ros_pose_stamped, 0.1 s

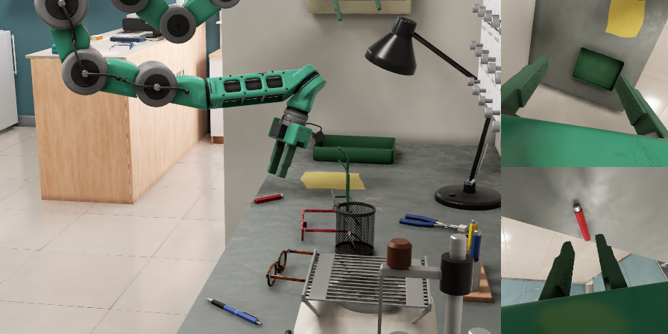R 464 -63 65, -28 -25 -93, 67 -74 0, 32. L 639 376 442, 27 -27 -92, -96 -4 -27, 104. Camera 741 -1937 608, -17 95 -27, 98 18 -1
right_pose: {position: {x: 0.4643, y: -0.0634, z: 0.0653}, orientation: {x: 0.917, y: 0.351, z: -0.178, w: 0.067}}
right_gripper: {position: 0.0320}
left_pose: {position: {x: 0.6392, y: 0.3763, z: 0.4419}, orientation: {x: 0.696, y: -0.691, z: 0.195, w: 0.001}}
left_gripper: {position: 0.1040}

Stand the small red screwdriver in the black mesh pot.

right_pose: {position: {x: 0.4651, y: -0.0622, z: 0.0603}, orientation: {x: 0.917, y: 0.351, z: -0.178, w: 0.067}}
left_pose: {position: {x: 0.6391, y: 0.3763, z: 0.4418}, orientation: {x: 0.696, y: -0.691, z: 0.195, w: 0.001}}
